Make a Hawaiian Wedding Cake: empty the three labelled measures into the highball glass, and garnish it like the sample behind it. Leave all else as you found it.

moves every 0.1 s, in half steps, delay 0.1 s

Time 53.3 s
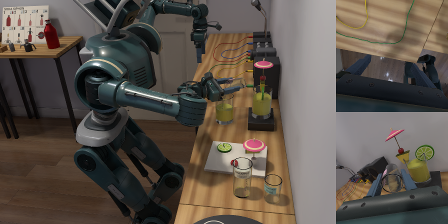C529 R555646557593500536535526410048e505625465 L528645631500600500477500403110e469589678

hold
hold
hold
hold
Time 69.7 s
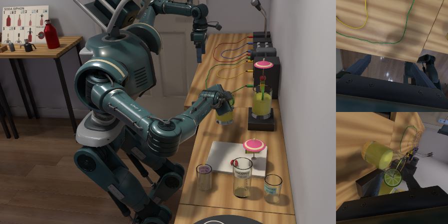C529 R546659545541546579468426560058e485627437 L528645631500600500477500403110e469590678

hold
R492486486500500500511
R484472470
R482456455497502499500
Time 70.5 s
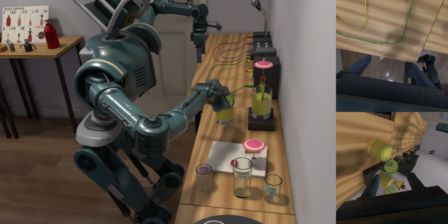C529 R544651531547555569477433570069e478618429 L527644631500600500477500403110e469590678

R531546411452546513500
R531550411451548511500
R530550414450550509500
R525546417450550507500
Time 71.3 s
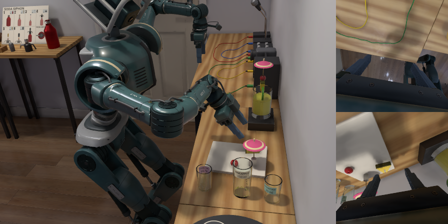C529 R554667500558581488537487592069e490613439 L528644631500600500477500403110e469590678

R499502487485514502500
R500500496491506501500
hold
hold
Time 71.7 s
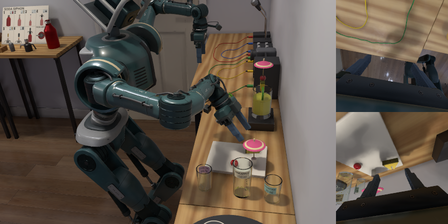C529 R554668497554579470548500588069e495612445 L527645631500600500477500403110e469589678

hold
hold
hold
hold
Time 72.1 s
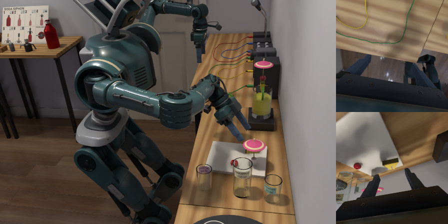C529 R554668497554579470548500588069e495612445 L528645631500600500477500403110e469589678

R504516495500502500500
R509532492
R512546493
R513548495
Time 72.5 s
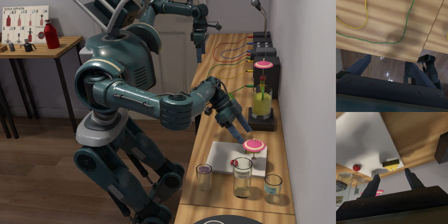C529 R555673496554579470549500587069e495615445 L528645631500600500477500403110e469589678

R512542493
R510532494
R505520497
hold
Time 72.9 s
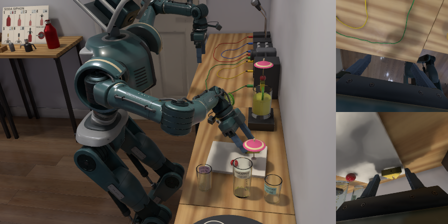C529 R558681494554579470549500587069e495618446 L528645631500600500477500403110e469589678

hold
hold
hold
R502500499500500500496
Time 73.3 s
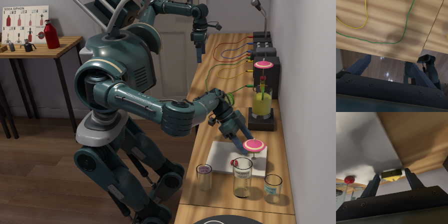C529 R558681495554579470549500587069e495618446 L528645631500600500477500403110e469589678

hold
R500500500500500500496
hold
R500500500500500500496
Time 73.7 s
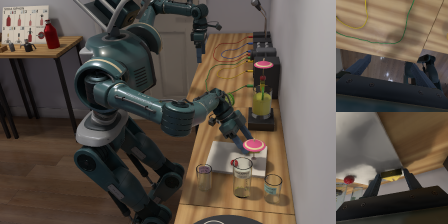C529 R558681494554579470549500587061e495618446 L528645631500600500477500403110e469589678

hold
R500500500500500500496
hold
R500500500500500500496
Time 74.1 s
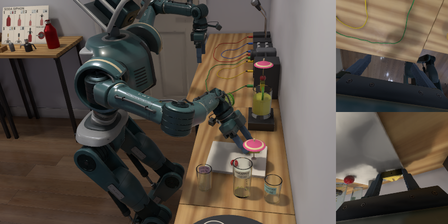C529 R558681494554579470549500587054e495618446 L528645631500600500477500403110e469589678

hold
R500500500500500500496
hold
R499500498500502500506
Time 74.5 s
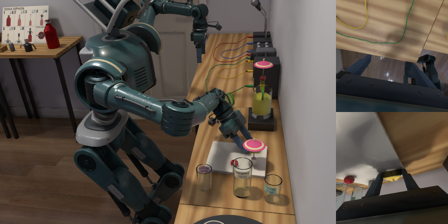C529 R558681494554579470549500587053e495618446 L528645631500600500477500403110e469589678

hold
R500500500
R501488502
R500464500
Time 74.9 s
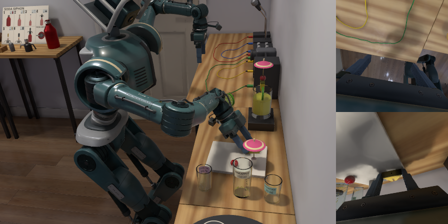C529 R558681494554579469550500587052e495618446 L528645631500600500477500403110e469589678

R497438511505502497500
R491420528513508495500
R487412548523518488500
R483412561535528484500
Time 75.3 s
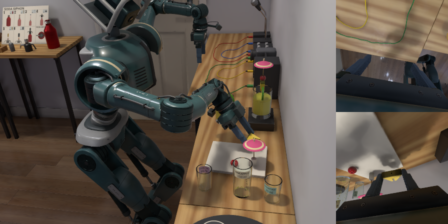C529 R557670497554579472552495585052e495614445 L528645631500600500477500403110e469589678

R484416570545536482500
R486422574553542480500e516490523
R487430575557544482500
R487436575560544483500
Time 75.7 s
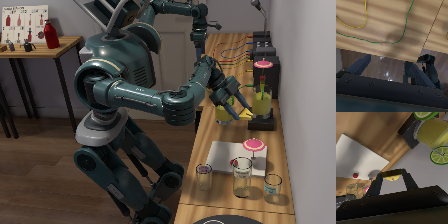C529 R553652511559579482568464564052e498611449 L528645631500600500477500403110e469589678

R488446573559542486500
R488456573560542487500
R488462570562542491500
R488468570564542494500
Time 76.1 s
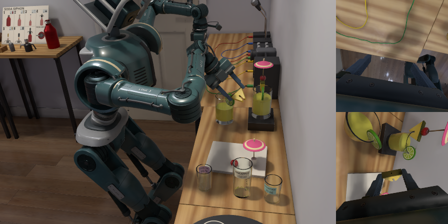C529 R550640527564577497576438520052e502613455 L528645631500600500477500403110e469590678

R489474567563540497500
R488482566564540499500
R486490562564540501500
R483496561566538505500
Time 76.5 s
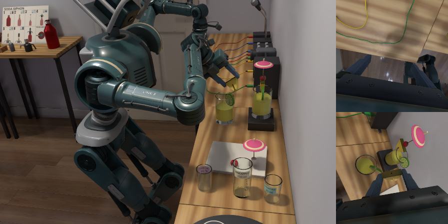C529 R548635541567573513572439468052e505620462 L528645631500600500477500403110e469590678

R482506560565536508500
R480518556564536510500e495564531
R478528548560532511500
R477536539553526510500
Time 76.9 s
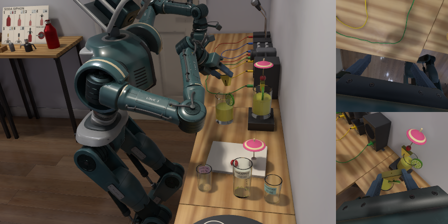C529 R543637555569566529558473423052e505636471 L528645631500600500477500403110e469589678

R480538528541520510500
R484532516526512508500
R489520509515506505500
R495510503
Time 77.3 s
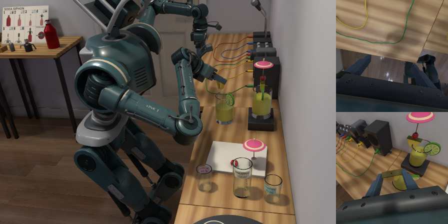C529 R540643560569562537549497413052e501645473 L528645631500600500477500403110e469589678

R500504500503502501500
hold
hold
hold
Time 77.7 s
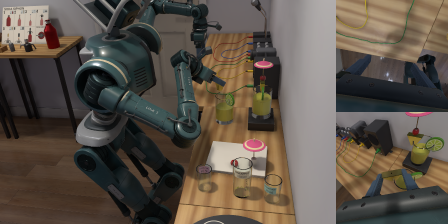C529 R539644560569562538548501412052e500647473 L528645631500600500477500403110e469589678

hold
hold
R499508503496500500500
R499516503491502501500
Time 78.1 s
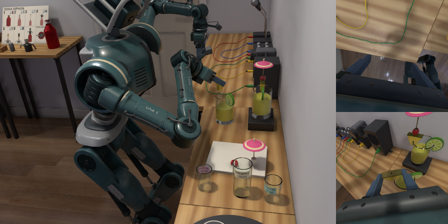C529 R539644560569562538548500412052e500647473 L528645631500600500477500403110e469589678

R499520503
R498520501
R497522499
R498526501
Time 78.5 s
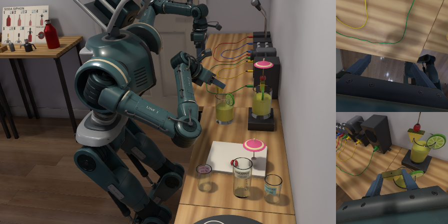C529 R539649561569563535547497412052e500649474 L528645631500600500477500403110e469589678

R500526500
R500522500
R500512500
hold
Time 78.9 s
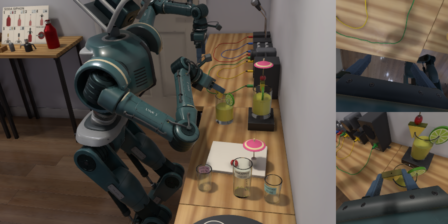C529 R539653561569563535547497412052e498651473 L528645631500600500477500403110e469589678

R500504500
hold
hold
R500504500498500501510
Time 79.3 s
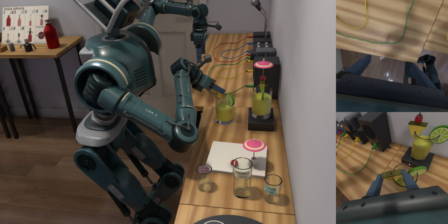C529 R539653561570563535547497412052e498651473 L527644631500600500477500403110e469589678

R500504500499500503509
hold
hold
hold
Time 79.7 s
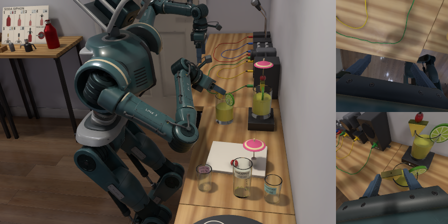C529 R539654561569564535547498412061e498651473 L528645631500600500477500403110e469589678

hold
R487482494
R474462483497500499500e510480494
R470446474493496497500e514466489
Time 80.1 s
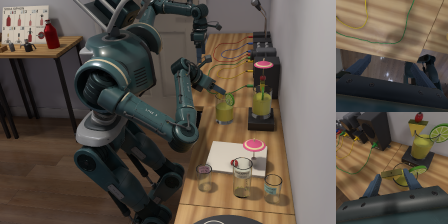C529 R538653560569564535547497412061e498651473 L528645631500600500477500403110e469589678

R477446462486492497500
R492470444469482495500
R508500428454472493500
R517518420444466492500
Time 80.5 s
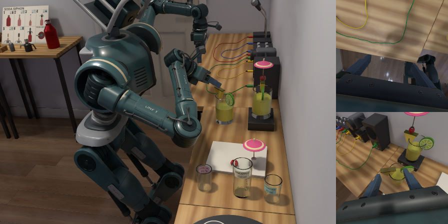C529 R533643552568566532553486416061e501643468 L527645631500600500477500403110e469589678

R515522421439462492500
R513524425439458495500
R511526428438456498500
R509528429439456499500
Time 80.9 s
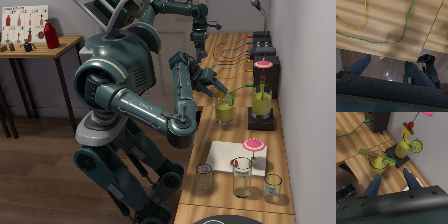C529 R537647536565573521570453446061e497633453 L528645631500600500477500403110e469589678

R507528430440454501500
R506530429441454503500
R506532429442452504500
R507532426442452509500
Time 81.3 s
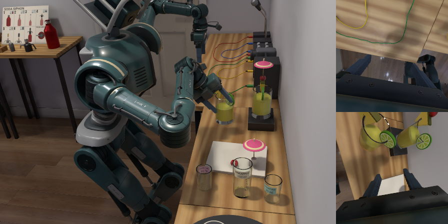C529 R539654521560579508580440496061e492625443 L528645631500600500477500403110e469589678

R506532424443452511500
R505534420444450512500
R503536416446450516500
R504536409449448516500
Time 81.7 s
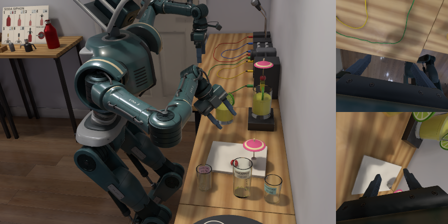C529 R540661505555584494576454546061e486619436 L528645631500600500477500403110e469589678

R503538405450450518500
R502536406457456519500
R503530412465462516500
R501522432475472513500e469486479
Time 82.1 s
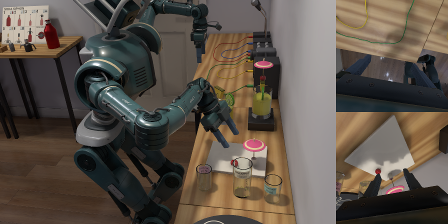C529 R541669483547586482554488583061e475616427 L528645631500600500477500403110e469589678

R501516451484482508500 Le500500500
R501508474491492505500
hold
hold
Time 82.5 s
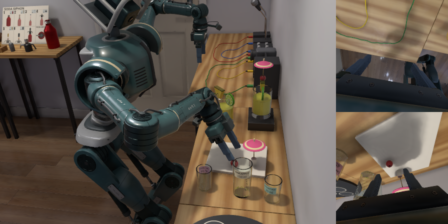C529 R541672474545586478545500589061e472614425 L528644631500600500477500403110e469589678

R500500500
hold
hold
hold
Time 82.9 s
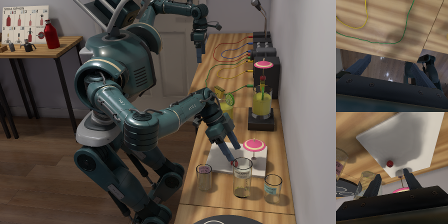C529 R541672474545587477545500589061e472614426 L527645631500600500477500403110e469589678

R500520500500500500477
R501538497
R501546497
R500538500
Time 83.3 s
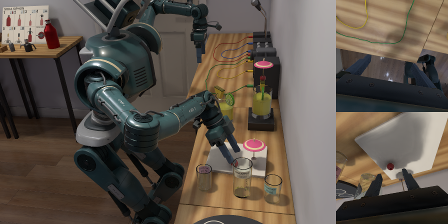C529 R541677473545587477545500589046e472617426 L528645631500600500477500403110e469589678

R500524500
R500510500
hold
hold
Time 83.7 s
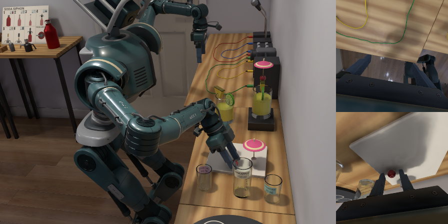C529 R542681473545587477545500589038e473618426 L528645631500600500477500403110e469589678

R500500500
hold
hold
R500500500500500500496
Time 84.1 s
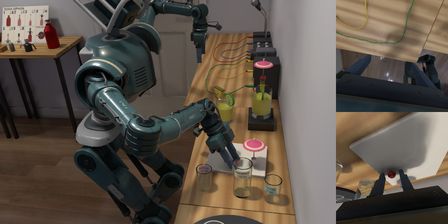C529 R541681473545587477545500589038e473618426 L528645631500600500477500403110e469589678

hold
R500500500500500500496
R500500500500500500496
R500500500500500500496
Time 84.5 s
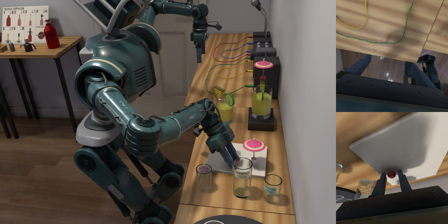C529 R541681473545587477545500589032e473618426 L528645631500600500477500403110e469589678

R500500500500500500496
R500500500500500500496
R500500500500500500496
R500500500500500500496
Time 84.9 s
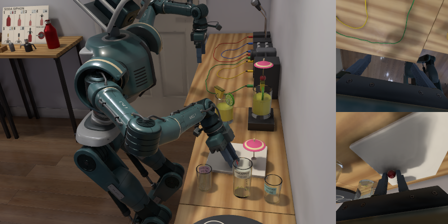C529 R541681473545587477545500589024e473618426 L528645631500600500477500403110e469589678

R500500500500500500496
hold
R500500500500500500496
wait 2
R500476500
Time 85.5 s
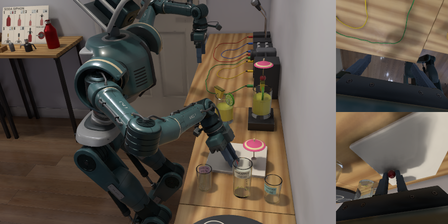C529 R541681473545587477545500589020e473618426 L528645631500600500477500403110e469589678

R499454505500498500500
R497448537501490502506
R494454571502482503500
R491458594500472504500
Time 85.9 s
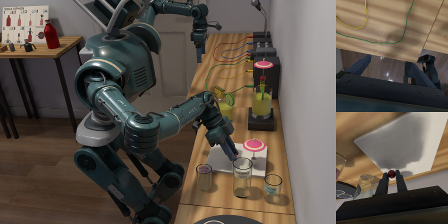C529 R541674476545587479542500591020e473615426 L527644631500600500477500403110e469589678

R490458604501464506500
R491458606501458506500
R491456606502456503500
R491456606502454503500
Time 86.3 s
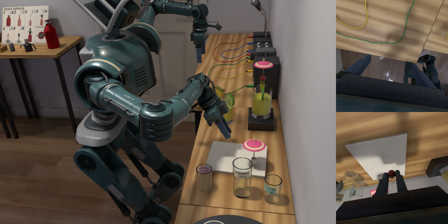C529 R539664500545589492515501599020e486610435 L528645631500600500477500403110e469589678

R491456606501454502500
R491458606502454499500
R490458608503454498500
R490460608503454498500
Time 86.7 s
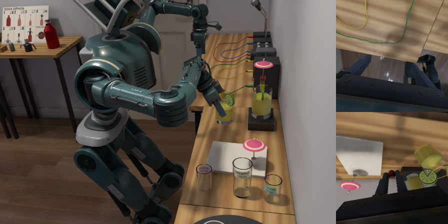C529 R536655522545589508482500598020e495606445 L528645631500600500477500403110e469589678

R490464608502458496500e539478558
R489468609503462493500
R488472605503466493500
R491480582502474496500
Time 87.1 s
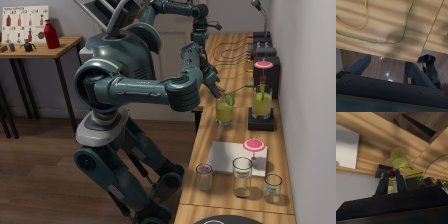C529 R534648542543588521456500590020e501603455 L528644631500600500477500403110e469589678

R494490555501484497500
R496496528
R498498513502498499500
hold
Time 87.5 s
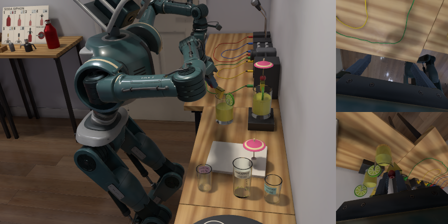C529 R532646555542587527445501583020e506602465 L528645631500600500477500403110e469589678

hold
hold
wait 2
R511504507
R524506516
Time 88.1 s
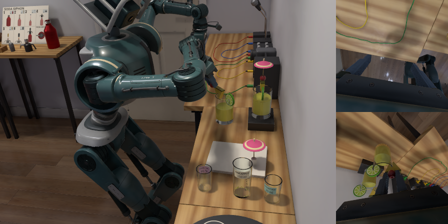C529 R532646556542587528445500583020e506602465 L528645631500600500477500403110e469589678

R532508523
R533510524
R525512515
R514514508
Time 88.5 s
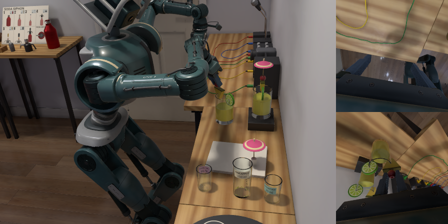C529 R538647560541587528445500583020e507603469 L528645631500600500477500403110e469589678

R504512502
R499510503
R498506501
hold
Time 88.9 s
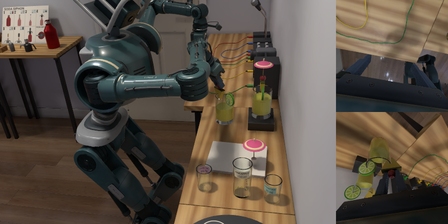C529 R540650561542587528445500583020e508605470 L528645631500600500477500403110e469589678

hold
R502502499500500500514
hold
hold
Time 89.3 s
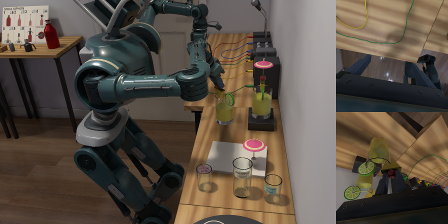C529 R540650561542586528444500583025e508605470 L527645631500600500477500403110e469589678

R500500500
hold
hold
R493478497
R489458490500502500500
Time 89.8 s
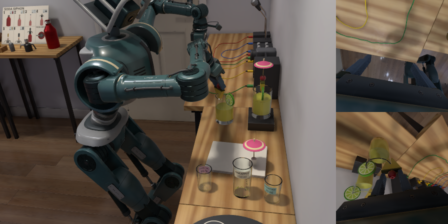C529 R540649561542586528444500583034e508604470 L528645631500600500477500403110e469589678

R489448474503508505500
R495452456509518511500
R505466434515532521500
R512480416519544528500
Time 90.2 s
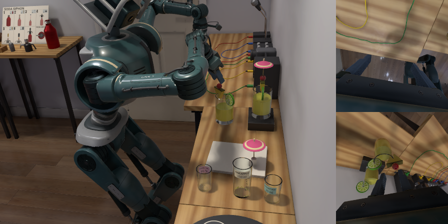C529 R538639552538588528456491589034e505601462 L527645631500600500477500403110e469589678

R517490404522552533500
R519496400521554534500e462512432
R522502401519556535500
R523504402516558535500
